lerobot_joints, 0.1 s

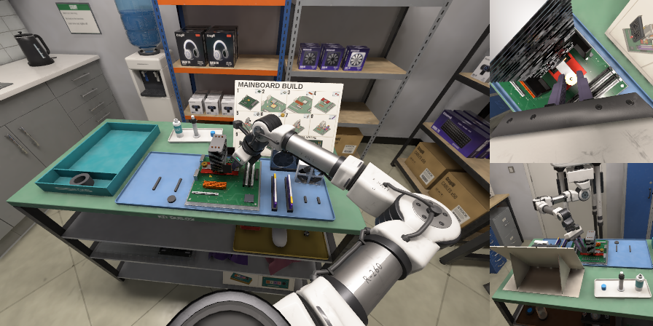R joints 76 91 -86 111 -83 64 -9, 758 -86 63, 36 34 -86, 69 -73 0, 21. Torso joints 623. Base. Head -11 43. Camera 251 -16 540, 72 -14 -68, -20 -98 0
{"j1.pos": 75.8, "j2.pos": 90.9, "j3.pos": -85.8, "j4.pos": 110.7, "j5.pos": -83.0, "j6.pos": 63.8, "j7.pos": -9.3, "grip.pos": 19, "t1.pos": 623.2, "forward.pos": 0.0, "left.pos": 0.0, "turn_left.pos": 0.0, "pan.pos": -11.3, "tilt.pos": 42.8}

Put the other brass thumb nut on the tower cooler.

{"j1.pos": 75.8, "j2.pos": 90.8, "j3.pos": -86.1, "j4.pos": 110.8, "j5.pos": -83.3, "j6.pos": 63.5, "j7.pos": -9.3, "grip.pos": 17, "t1.pos": 623.2, "forward.pos": 0.0, "left.pos": 0.0, "turn_left.pos": 0.0, "pan.pos": -11.2, "tilt.pos": 42.8}
